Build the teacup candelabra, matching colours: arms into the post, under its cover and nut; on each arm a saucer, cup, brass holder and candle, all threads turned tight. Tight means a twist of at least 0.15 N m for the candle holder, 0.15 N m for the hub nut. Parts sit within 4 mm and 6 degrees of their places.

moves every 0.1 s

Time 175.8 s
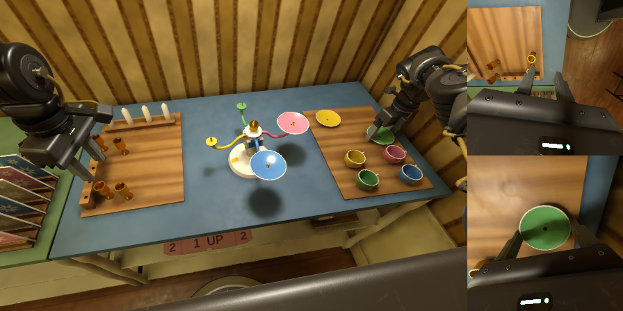C553 R635650383500600500596500528093e607562329 L427594311500600500491500400038e380495282

R500500500500500500490
hold
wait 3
R498485500
R493471501500499500500
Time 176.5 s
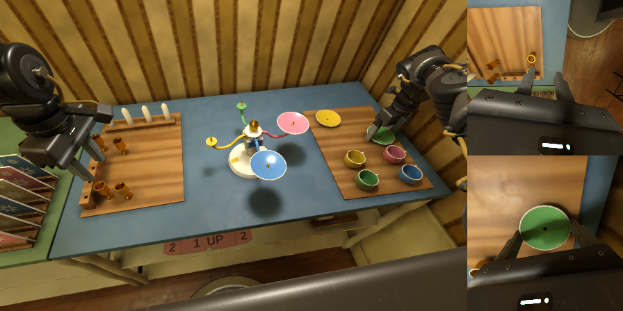C553 R635649383500600500596500528093e607561328 L427594311500600500491500400038e380495282

R477470504500495500500
R460476507500490500500
R451481510500488500500
R448483511500487500500
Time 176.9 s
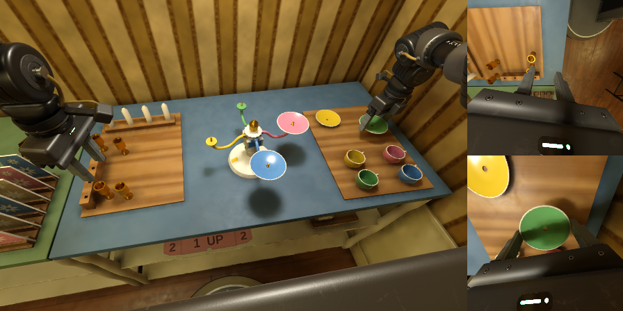C553 R621638386500600500592499539093e610550328 L427594311500600500491500400038e380495283

R447484511500487500500
R449484510500487501500
R448483510500487501500
R449484510499488500500
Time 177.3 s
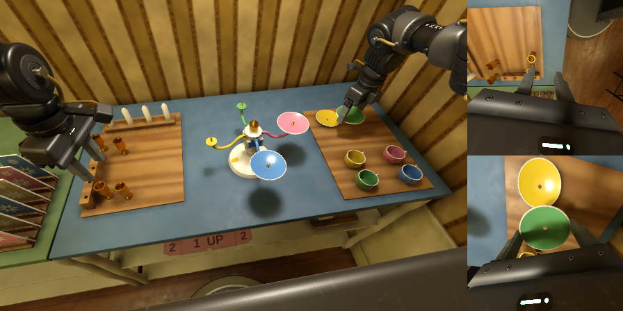C553 R599631391500600500583500556093e602544332 L427594311500600500491500400038e380495283

R447483511500488500500
R448483511500487500500
R449484510500487500500
R448483509500487500500
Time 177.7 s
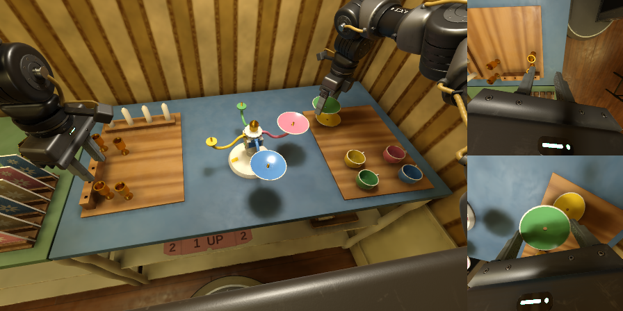C553 R577624395500600500571500571093e588540337 L427594311500600500491500400038e380495282

R448484507500488500500
R447483505500487500500e459486505
R449483501500487500500
R448483497500487500500
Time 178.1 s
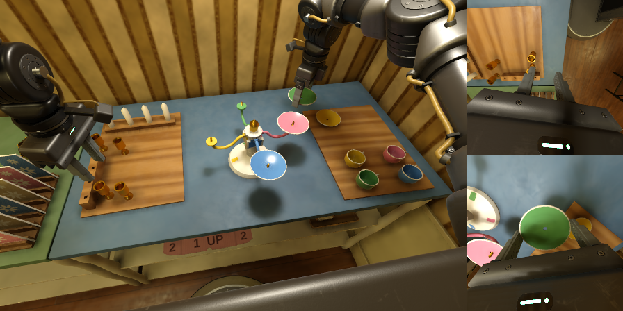C553 R555617398500600500556500583093e571534339 L427594311500600500491500400038e380495282

R449484491500487501500
R450484485500486500500
R453485478500487500500e486479496
R455485475500488500500
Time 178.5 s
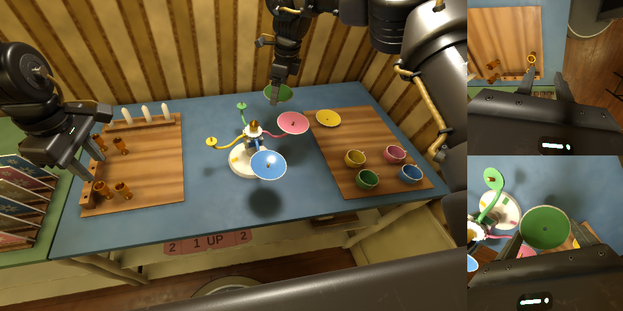C553 R533610392501600500539499592093e562528338 L427594311500600500491500400038e380495282

R462487476499489501500
R470490481499491501500
R483495489
hold
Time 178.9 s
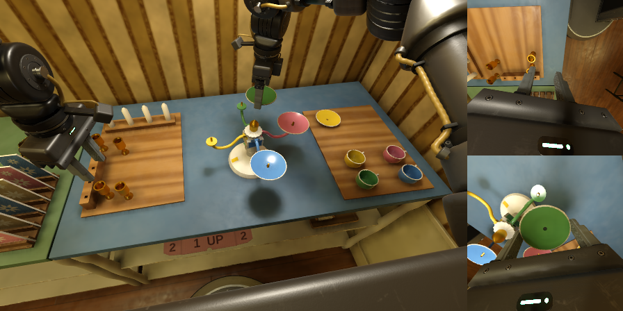C553 R520606384500600500527500596093e558523337 L427594311500600500491500400038e380495283

R500500500500500500500
hold
R499500501
R490502503
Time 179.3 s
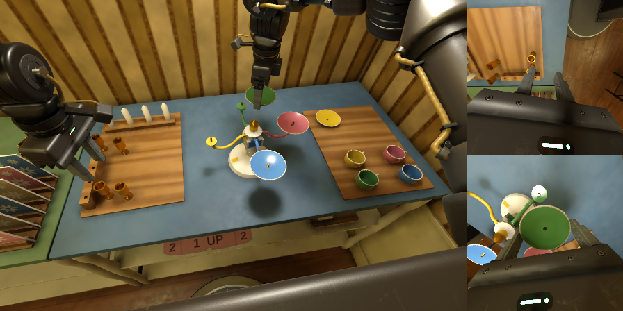C553 R520606384500600500527500596093e558523337 L427594311500600500491500400038e380495282

R481506505
R476507507
R476507507
R479507506
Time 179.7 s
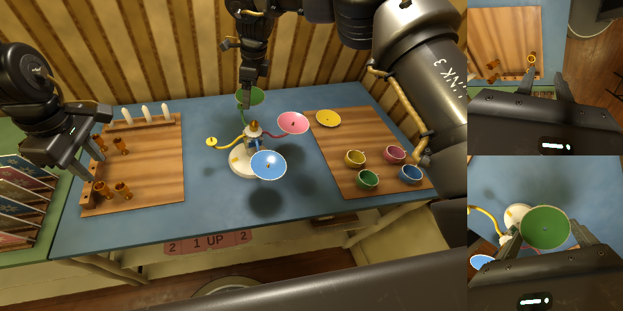C553 R511609387500600500527500596093e546527336 L427594311500600500491500400038e380495282

R483508505
R490507503
R496507501
R499507500
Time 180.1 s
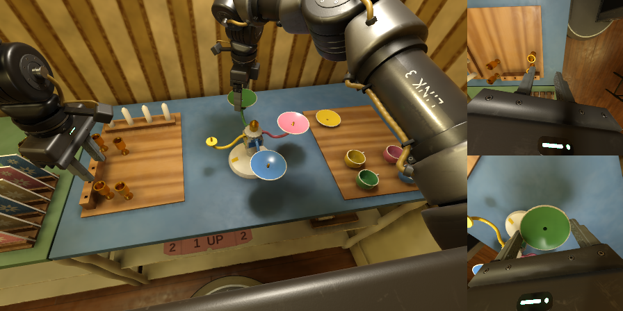C553 R507612389500600500527500596093e539531336 L427594311500600500491500400038e380495282

R500507500
R500509500
R500510500
R500507500
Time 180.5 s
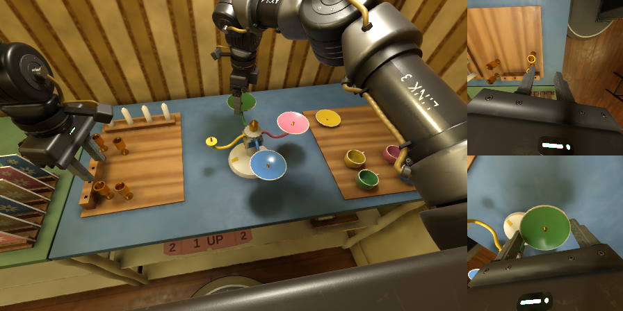C553 R506616389500600500527500596093e539533336 L427594311500600500491500400038e380495282

hold
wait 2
R500500500
R500500500500500500511
hold
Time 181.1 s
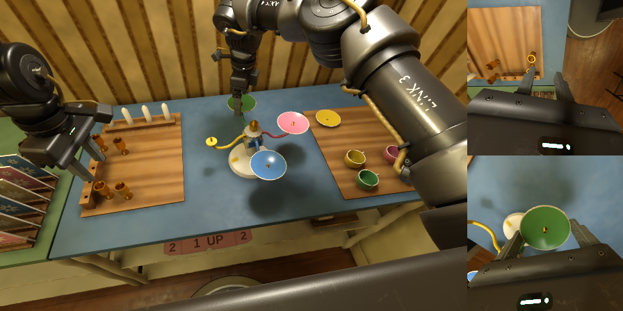C553 R506617389500600500527500596093e539534336 L427594311500600500491500400038e380495282

hold
hold
R500497500
R501482500500501500500
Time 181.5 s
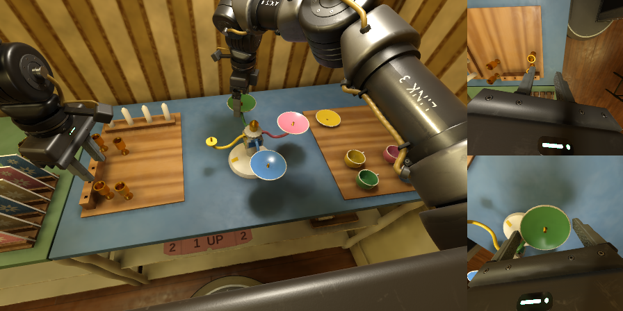C553 R506616389500600500527500596104e539534336 L427594311500600500491500400038e380495282

R505467501501502500506
R523471504502505501500
R542484508502508502500
R554494511501509502500
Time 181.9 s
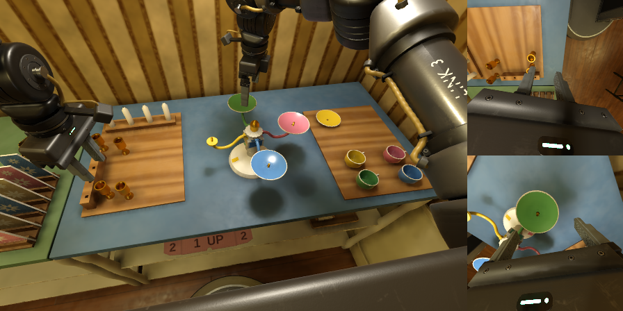C553 R516606391499600503534498594110e549526337 L427594312500600500491500400038e380495283

R557498512501509502500
R555499511502508502500
R554499511502509502500
R553499510502508502500
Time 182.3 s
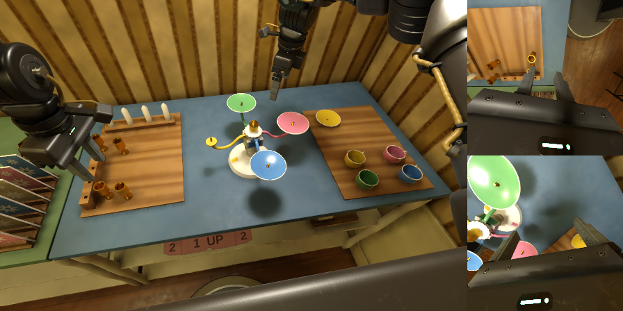C553 R539605395496600505546497589110e569525337 L427594311500600500491500400038e380495282

R555500511502508502500
R555500511502508502500
R555500511501509502500
R555501511501509502500
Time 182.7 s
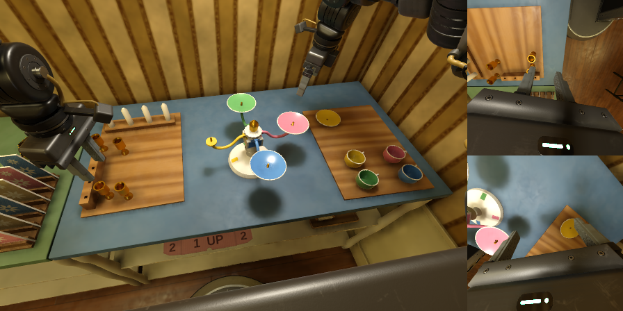C553 R562605400494599508556497583110e584526335 L427594311500600500491500400038e380495282

R554503511502509502500
R553509511502509502500
R551517511502510503500
R542529509502511503500
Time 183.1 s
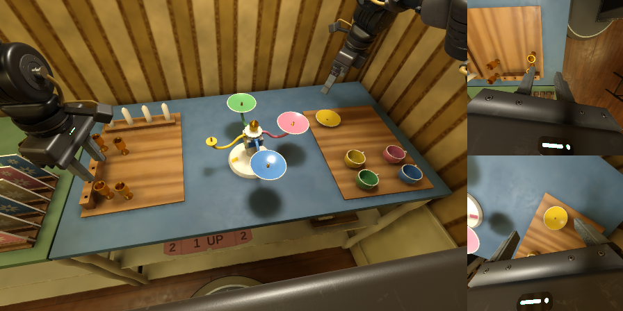C553 R585609404491599511567497574110e592531334 L427594311500600500491500400038e380495283

R531540507502511503500
R517549505502510503500
R506552503502509503500
R500548501502507502500
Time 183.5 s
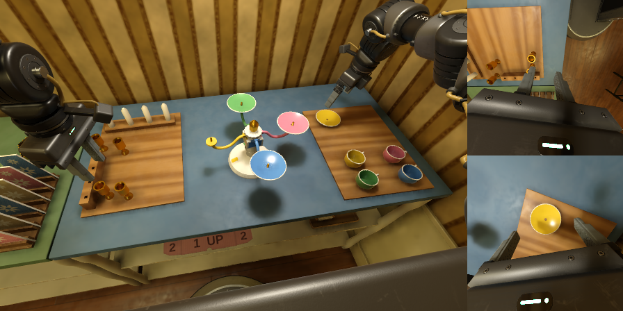C553 R593629406489598515578499563110e596545334 L427594311500600500491500400038e380495282

R499537500501506502500
R499521500
hold
R499500500
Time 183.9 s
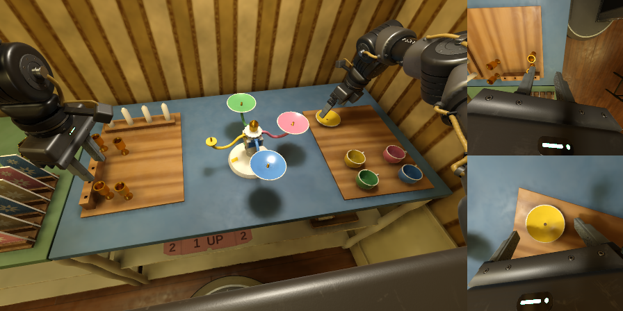C553 R593639406488598516581500559110e596552334 L427594311500600500491500400038e380495282

hold
R500501500
R499509500
R498519499
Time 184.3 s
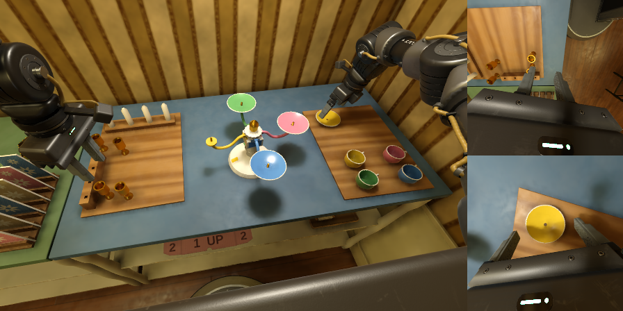C553 R593640406488598517581500559110e596553334 L427594311500600500491500400038e380495283

R499523499
R500522500
R500516500
R500510499
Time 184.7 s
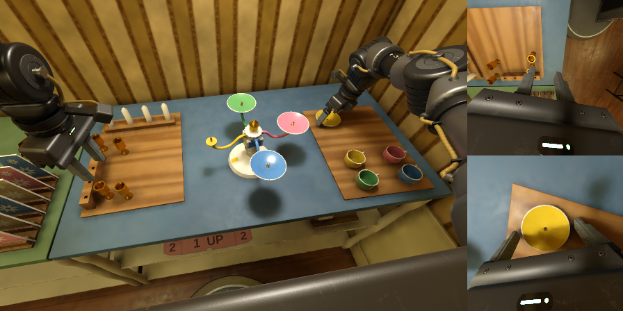C553 R593649406488598516581500559110e593559335 L427594311500600500491500400038e380495282

R500504500
hold
hold
R500500499500500500460
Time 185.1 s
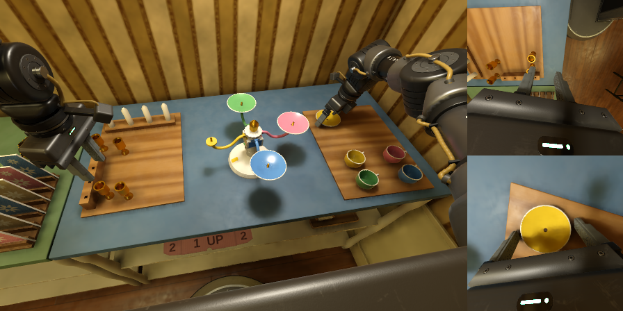C553 R593650406488598517581500559110e593560335 L427594311500600500491500400038e380495282

R500500499500500500460
R500499500501500500460
R500499500501500500460
R500499500500500500490
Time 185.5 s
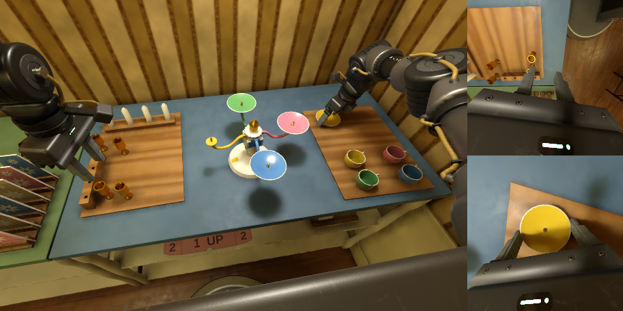C553 R593650406488598517581500559093e595560334 L427594311500600500491500400038e380495282

R500500500500500500490
R499500500500500500490
hold
hold
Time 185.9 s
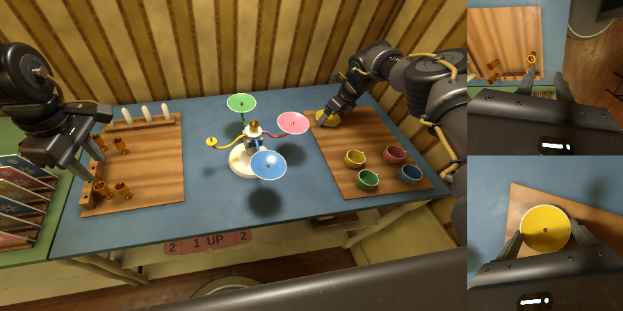C553 R593650406488598517581500559093e594560334 L427594311500600500491500400038e380495282

hold
hold
R500484500
R500468500500499500500
R500454499500495500500
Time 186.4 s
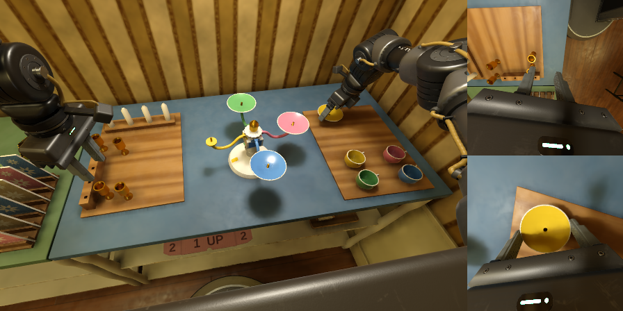C553 R593642406488598517580500560093e596555334 L427594311500600500491500400038e380495282

R500450498499491499500
R500446499499489499500
R499445499499489499500
R496446497499488499500
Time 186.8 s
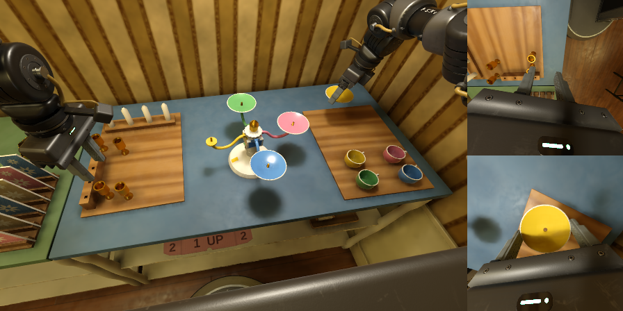C553 R592619406486598514570499572093e598540333 L427594311500600500491500400038e380495282

R491446494499486499500
R481451488499485499500
R471460483499485499500
R462471478499485499500
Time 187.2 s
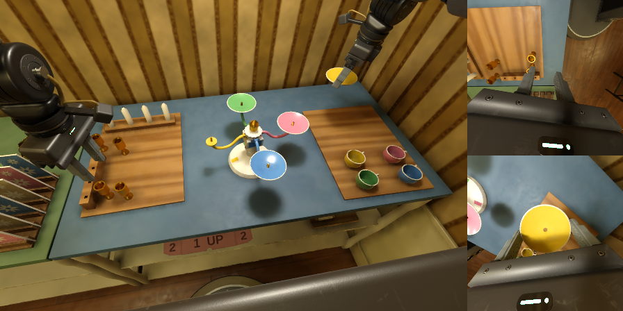C553 R583600400485598510552499585093e597525331 L427594311500600500491500400038e380495283

R456481475499485500500
R453490474499486500500
R451496473499488500500
R450499472499488501500
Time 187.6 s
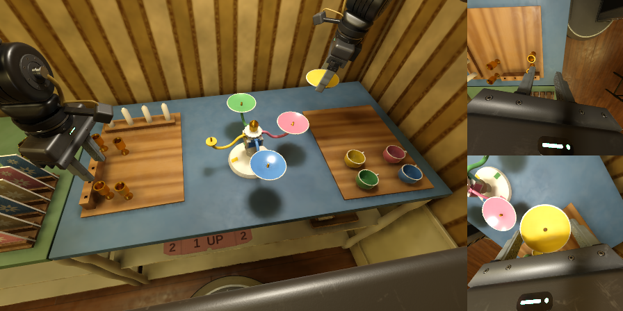C553 R563596389484599507535499594093e598519328 L427594311500600500491500400038e380495282

R451500473499488501500
R451500473500488501500
R452500473500489501500
R451500473499488501500
